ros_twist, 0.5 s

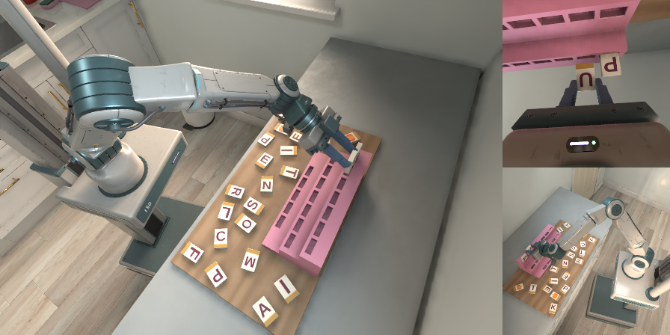R 723 133 174, 80 -19 -57, 24 97 1, 35. Base. Camera 670 -281 718, -26 50 -83, 95 30 -11

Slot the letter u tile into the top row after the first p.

twist: {linear: {x: 0.003, y: 0.005, z: -0.016}, angular: {x: 0.00, y: 0.02, z: 0.00}}
gripper: {position: 0.026}
cmd_vel: {linear: {x: 0.000, y: 0.000}, angular: {z: 0.000}}
